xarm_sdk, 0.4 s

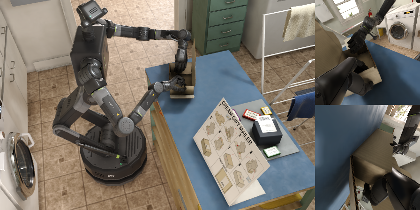R 557 -99 60, 94 -12 -31, 11 99 -5, 0, tips 18 38 107, 20 51 108, 7 45 62, -10 43 56, -22 42 51. L 498 103 39, -26 -12 -96, 0 99 -13, 25, tips 16 -30 123, 21 -69 125, 4 -71 125, -12 -74 121, -28 -69 109. Base. Camera 402 -1499 1412, -2 68 -73, 100 -2 -4
right.set_servo_cartesian([557.5, -99.3, 59.8, -171.4, 71.7, -177.9])
right.set_gripper_position(0)
right.move_thumb(18.4, 37.7, 106.8)
right.move_index(19.7, 51.2, 107.7)
right.move_middle(6.6, 45.2, 62.2)
right.move_ring(-10.0, 43.2, 55.7)
right.move_little(-21.9, 41.8, 50.6)
left.set_servo_cartesian([497.8, 102.9, 39.0, -172.6, -15.2, 178.1])
left.set_gripper_position(217)
left.move_thumb(15.8, -30.0, 123.3)
left.move_index(20.9, -68.5, 125.1)
left.move_middle(4.0, -70.6, 125.1)
left.move_ring(-12.1, -74.2, 121.5)
left.move_little(-27.7, -69.1, 109.2)
base.move(0.0, 0.0, 0.0)

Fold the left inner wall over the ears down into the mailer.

right.set_servo_cartesian([558.6, -100.9, 54.1, -170.6, 72.9, -177.0])
right.move_thumb(20.3, 57.3, 91.8)
right.move_index(22.2, 35.0, 96.5)
right.move_middle(6.6, 44.4, 62.8)
right.move_ring(-10.2, 43.5, 55.6)
right.move_little(-21.1, 41.0, 51.3)
left.set_servo_cartesian([495.7, 104.2, 29.9, -172.0, -18.0, 178.2])
left.set_gripper_position(64)
left.move_thumb(15.7, -36.9, 121.5)
left.move_index(20.9, -62.8, 123.9)
left.move_middle(4.1, -66.9, 124.5)
left.move_ring(-12.1, -72.8, 121.5)
left.move_little(-27.8, -67.6, 109.1)
base.move(0.0, 0.1, 0.0)
